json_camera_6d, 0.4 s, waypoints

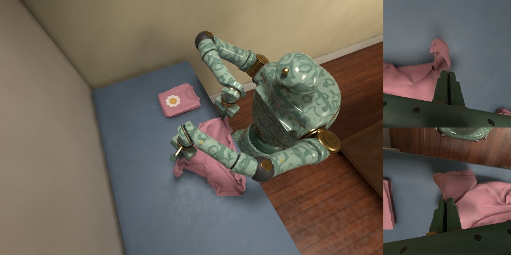R 160 -56 926, -5 49 87, 70 64 -32, 3. L -51 134 839, -19 54 82, -70 -66 28, 2. Base. Camera 971, -2 -46 -89
{"right": {"position": [0.160, -0.056, 0.926], "rotation": [0.713, -0.595, 0.371, 0.700, 0.640, -0.317], "gripper": 0.003}, "left": {"position": [-0.051, 0.134, 0.839], "rotation": [-0.689, 0.519, -0.506, -0.699, -0.659, 0.277], "gripper": 0.002}, "base": [0.000, 0.000, 0.000]}

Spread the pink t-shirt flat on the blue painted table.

{"right": {"position": [0.135, -0.098, 0.888], "rotation": [0.534, -0.701, 0.473, 0.839, 0.507, -0.195], "gripper": 0.005}, "left": {"position": [-0.020, 0.137, 0.777], "rotation": [-0.505, 0.663, -0.552, -0.840, -0.525, 0.138], "gripper": 0.004}, "base": [0.000, 0.000, 0.001]}
